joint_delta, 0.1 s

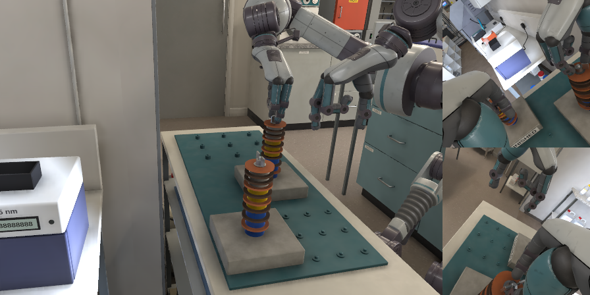R joints 4 119 42 112 130 -52 -25, 665 -255 224, 0 0 -100, 52 86 0, 7, tips 21 39 154, 24 78 155, 9 54 93. L joints 153 33 -92 112 86 -69 52, 679 -62 259, 0 0 -100, -85 53 0, 54, tips 22 -7 153, 21 -108 155, 9 -54 93. Torso joints 273. Camera 1363 349 506, -60 -70 -39, -77 64 3

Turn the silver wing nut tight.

R554511445530446547623501t500500500i500500500m500500500 L501500501500501499499499t500500500i500500500m500500500 T499
